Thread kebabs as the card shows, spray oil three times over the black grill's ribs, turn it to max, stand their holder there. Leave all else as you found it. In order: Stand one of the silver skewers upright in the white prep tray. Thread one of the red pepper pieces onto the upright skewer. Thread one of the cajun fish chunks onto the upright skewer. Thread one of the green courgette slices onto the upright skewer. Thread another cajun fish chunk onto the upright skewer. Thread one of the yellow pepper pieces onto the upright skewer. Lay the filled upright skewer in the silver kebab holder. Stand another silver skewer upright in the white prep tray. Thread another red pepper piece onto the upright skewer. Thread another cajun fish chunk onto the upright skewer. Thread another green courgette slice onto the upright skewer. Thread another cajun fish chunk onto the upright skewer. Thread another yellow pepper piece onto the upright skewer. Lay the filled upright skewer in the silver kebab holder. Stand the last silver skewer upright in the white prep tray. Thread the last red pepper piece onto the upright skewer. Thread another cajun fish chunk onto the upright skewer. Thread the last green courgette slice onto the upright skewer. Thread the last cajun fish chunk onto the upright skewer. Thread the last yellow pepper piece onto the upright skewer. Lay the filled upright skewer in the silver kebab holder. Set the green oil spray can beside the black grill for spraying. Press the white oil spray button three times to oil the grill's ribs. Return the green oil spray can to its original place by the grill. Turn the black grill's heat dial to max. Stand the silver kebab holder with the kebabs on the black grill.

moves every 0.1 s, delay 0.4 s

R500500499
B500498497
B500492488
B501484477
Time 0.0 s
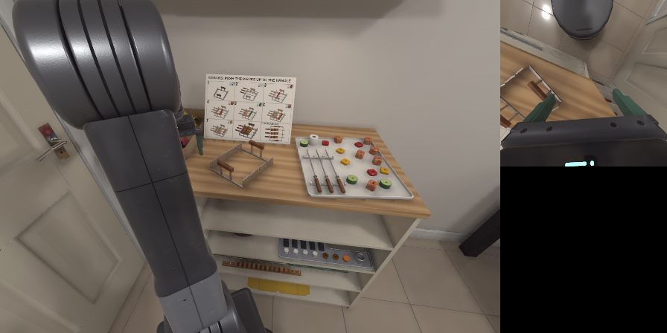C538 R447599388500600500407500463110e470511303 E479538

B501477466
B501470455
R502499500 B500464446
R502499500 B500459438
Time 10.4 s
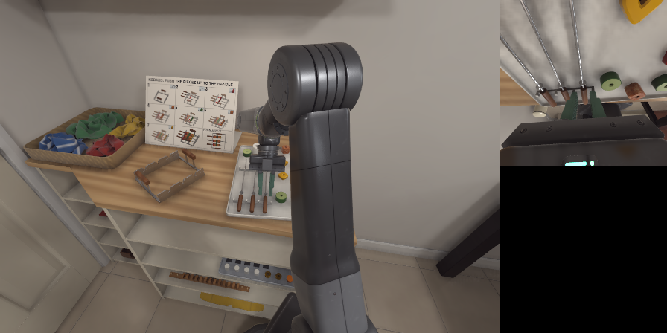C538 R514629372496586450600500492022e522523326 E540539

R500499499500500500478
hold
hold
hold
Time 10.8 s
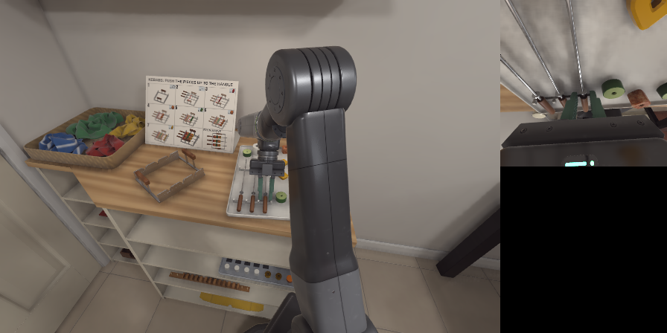C538 R514632372496587450600500492022e522525328 E540539

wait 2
R501489499
R501478500
R501469502502505499500
R500467504503513499500
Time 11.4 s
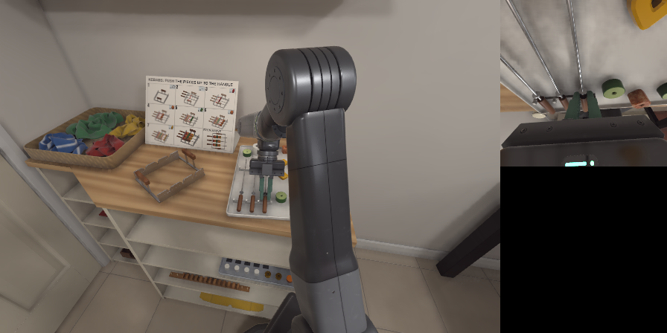C538 R514632372496586450600500492013e522525328 E540539

R501477508504524499500
R502490513506534498500
R503495515507539496500
R504496515507540495500
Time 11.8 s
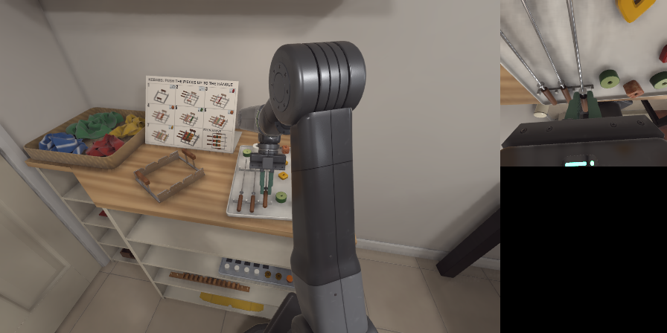C538 R514624373495587451599500488013e523522324 E540539

R504496515506539495500
R505496516505539494500
R506497515504540492500
R507496515503540492500
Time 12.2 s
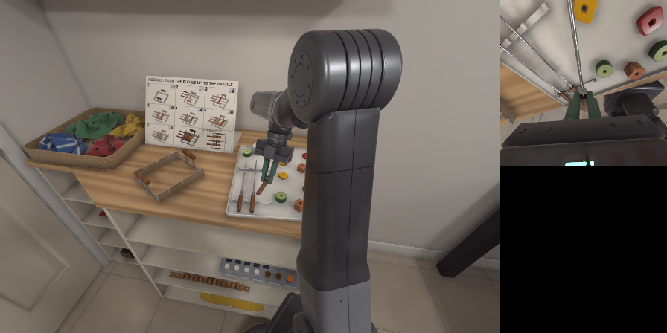C538 R514618378478591465583499444013e529518317 E540539

R507496514502539492500
R508496513501539491500
R508496513499540491500
R508496512498540491500
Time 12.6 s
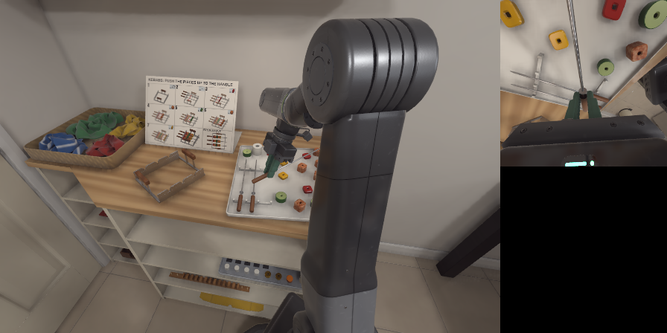C538 R516616386473596488535499406013e531515311 E540539

R508496512496539491500
R508496511495539492500
R508496510494540493500
R508496509493540494500
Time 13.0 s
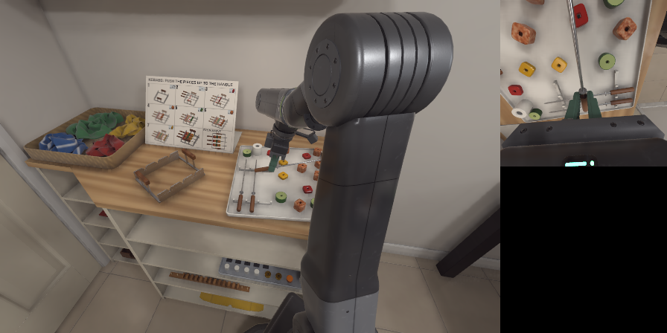C538 R520615392483599503475499403013e531514308 E540539

R507496509491539495500
R507496509490539497500
R506496509490539498500
R505495508489539499500
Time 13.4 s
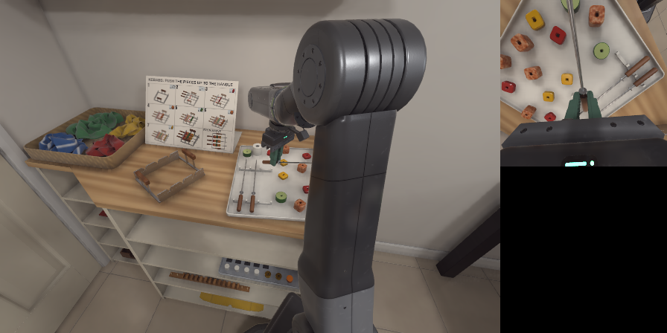C538 R523613398498600501424499435013e528516313 E540539

R503495508489539501500
R503495509489539503500
R503495510489539505500
R502495510490539507500
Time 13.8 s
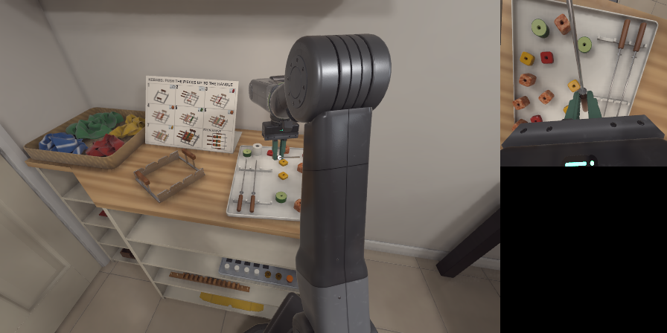C538 R526612402500599487400499490013e528521323 E540539

R501495511491538509500
R500494511491538511500
R500494512492538513500
R500493513494537515500
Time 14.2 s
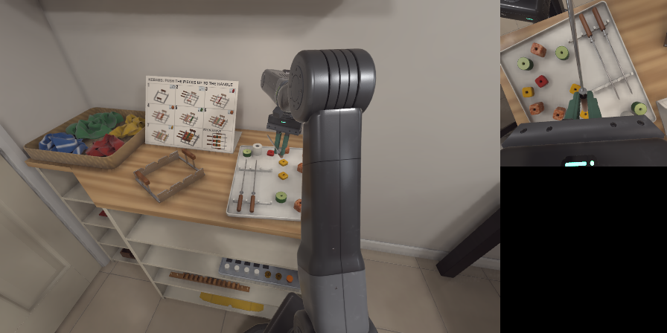C538 R527610406484595474413499549013e531526333 E540539

R500492514496535518500
R500492515498534520500
R501493514500531520500
R501492512502526519500
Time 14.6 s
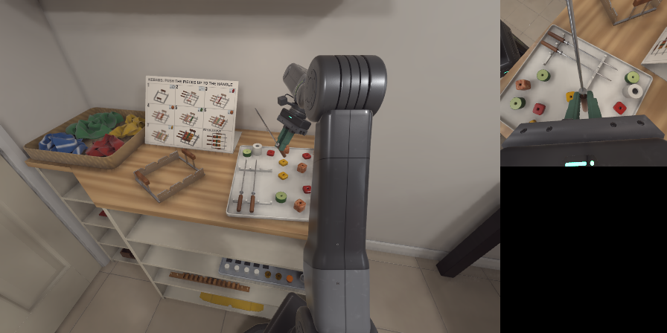C538 R527608412455587479455498589013e539529336 E540539

R501493509502521517500
R501495507502517513500
R502496505501512509500
R501497502501507506500
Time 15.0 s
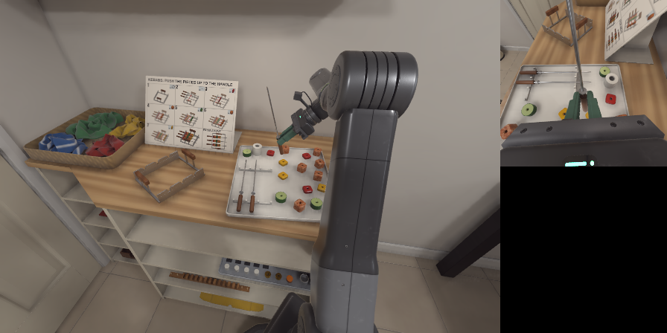C538 R527605419427569506506498600013e546526332 E540539

R501499500501504503500
hold
hold
hold
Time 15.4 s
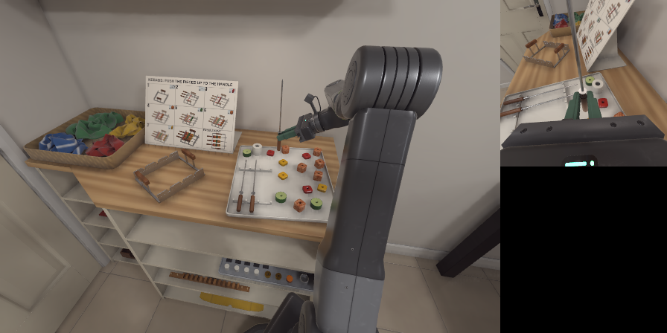C538 R527603423419552528532500595013e550524329 E540539

hold
hold
hold
R499499498
hold
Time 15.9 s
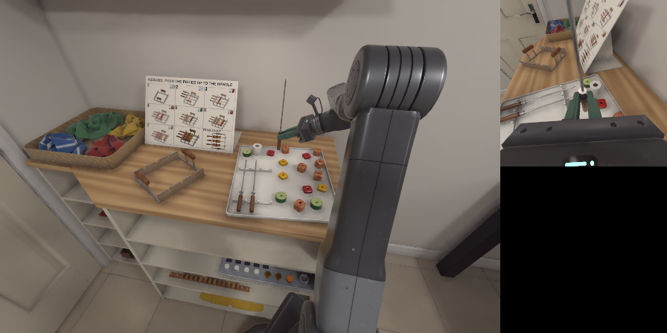C538 R528603423419550531535500594013e550524328 E540539

R499498498
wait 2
R493500505
R485501512
R476502519
R471502524
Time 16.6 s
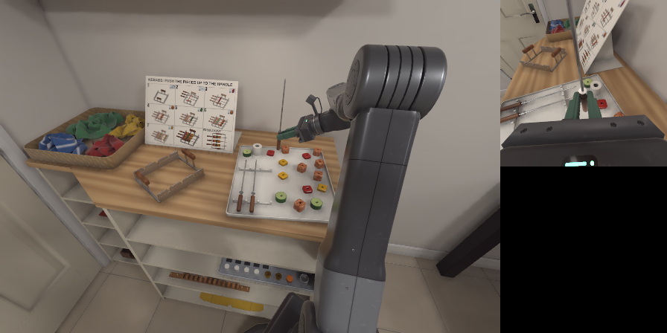C538 R527603423419550531535500594013e550524328 E540539

R470502525
R473502523
R479502517
R485503512
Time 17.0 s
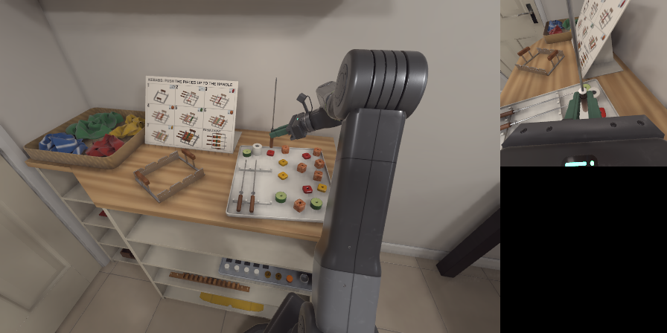C538 R519604430419550530535500594013e548526332 E540539

R492506506
R497509502
R499511499
R500513498
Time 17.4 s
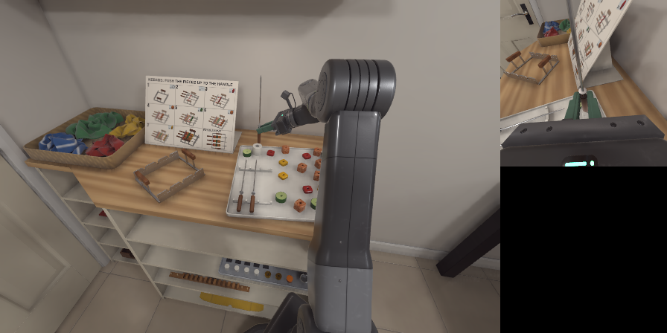C538 R509605440419550530535500594013e543531339 E540539

R500515498
R500518498
R499517498
R499512498
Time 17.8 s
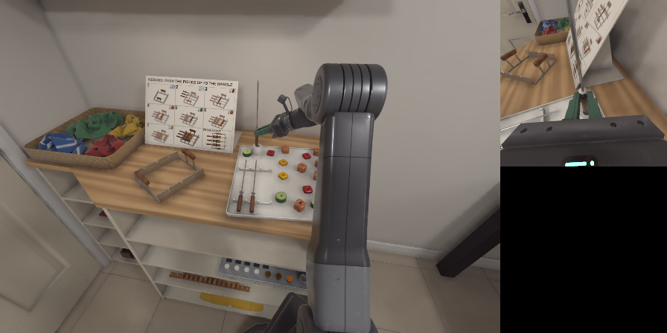C538 R507610441419550531535500594013e542533342 E540539

R499506498
hold
hold
hold
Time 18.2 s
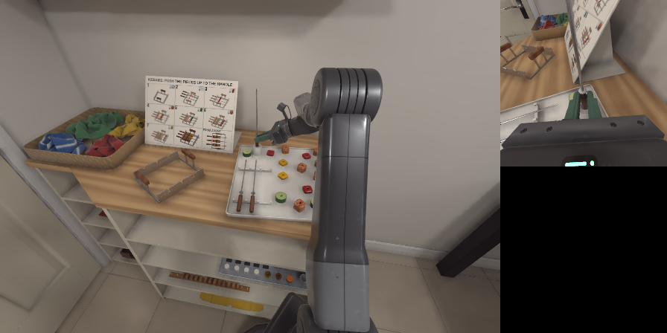C538 R507617441419550531536499593013e542535344 E540539

R498500498
R498502498
R498503498
R498504498
R498504497
R498504497
